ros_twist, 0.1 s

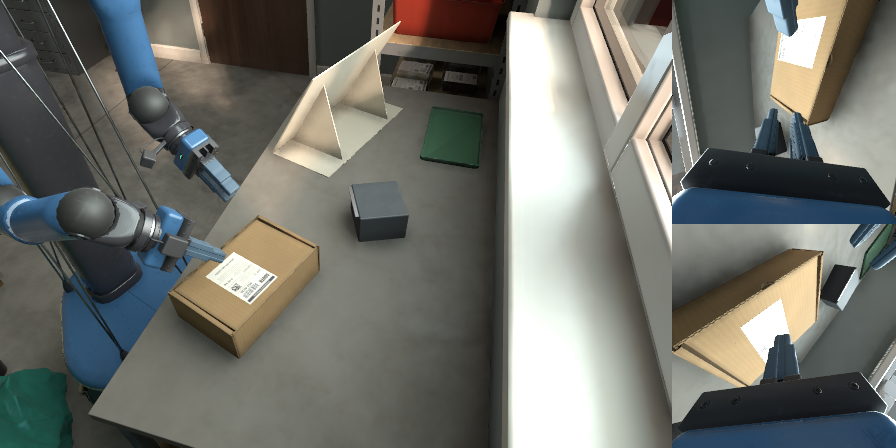R 564 -36 134, 42 59 -69, 0 76 65, 0. L 487 83 164, 83 0 -56, -56 1 -83, 20. Base. Camera 1038 -350 738, -40 59 -71, 83 56 0

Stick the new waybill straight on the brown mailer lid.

right_twist: {linear: {x: 0.010, y: -0.157, z: 0.121}, angular: {x: 0.00, y: 0.00, z: 0.00}}
right_gripper: {position: 0.040}
left_twist: {linear: {x: 0.029, y: 0.109, z: 0.059}, angular: {x: 0.00, y: 0.16, z: -0.01}}
left_gripper: {position: 0.052}
cmd_vel: {linear: {x: 0.000, y: 0.000}, angular: {z: 0.00}}
